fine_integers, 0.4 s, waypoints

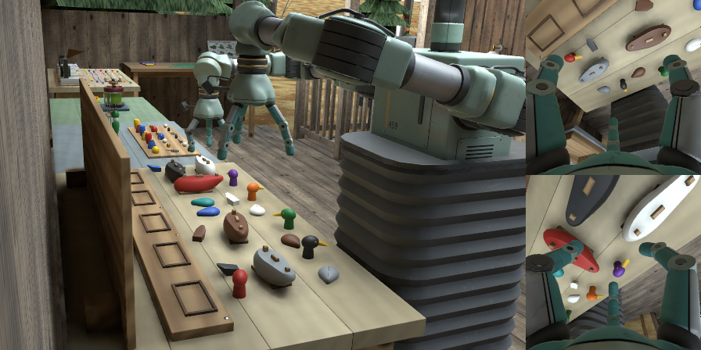R 375 -608 116, -1 1 -100, -98 -21 0, 87, tips 0 -55 147, 43 25 146, -43 25 146. L 450 -41 251, 0 0 -100, 0 -100 0, 142, tips 0 82 147, 71 -41 147, -71 -41 147. Base. Camera 825 970 507, -36 -89 -28, -93 36 4
37535,-60771,11618,-24470,19678,127,8666,0,-5546,14676,4263,2469,14633,-4263,2471,14632,45019,-4128,25073,-31413,-20,7,14210,0,8201,14657,7110,-4105,14652,-7110,-4104,14653,0,0,0

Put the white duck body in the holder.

35478,-69170,8056,-22442,22030,-18,8779,0,-5211,14674,4467,2612,14681,-4468,2613,14681,45058,-4120,25054,-31414,-22,28,14210,0,8201,14657,7110,-4105,14652,-7110,-4104,14653,-2,-3,-1
